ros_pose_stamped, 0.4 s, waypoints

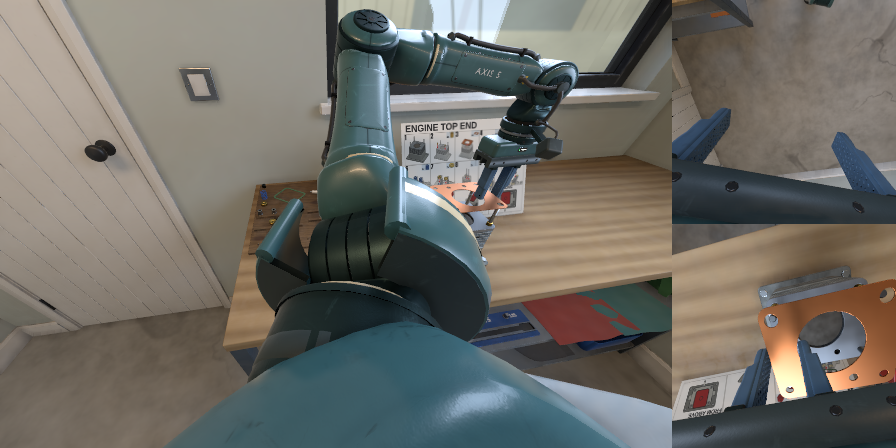R -192 -577 188, -1 -1 -100, 93 38 -1, 31. L 488 53 224, 0 0 -100, 0 100 0, 110. Base. Head -77 40. Camera 48 -83 455, 17 -75 -64, -98 -22 0
right_pose: {position: {x: -0.1918, y: -0.5773, z: 0.1884}, orientation: {x: -0.558, y: -0.830, z: 0.005, w: 0.000}}
right_gripper: {position: 0.0305}
left_pose: {position: {x: 0.4880, y: 0.0528, z: 0.2242}, orientation: {x: 0.000, y: 1.000, z: 0.000, w: 0.000}}
left_gripper: {position: 0.1100}
base: {forward: 0.0000, left: 0.0000, turn_left: 0.000}
head: {pan: -1.351, tilt: 0.697}

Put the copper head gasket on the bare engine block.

right_pose: {position: {x: -0.1894, y: -0.5777, z: 0.1829}, orientation: {x: -0.558, y: -0.830, z: 0.000, w: 0.002}}
right_gripper: {position: 0.0000}
left_pose: {position: {x: 0.4881, y: 0.0528, z: 0.2241}, orientation: {x: 0.000, y: 1.000, z: 0.000, w: 0.000}}
base: {forward: 0.0000, left: 0.0001, turn_left: 0.000}
head: {pan: -1.348, tilt: 0.697}
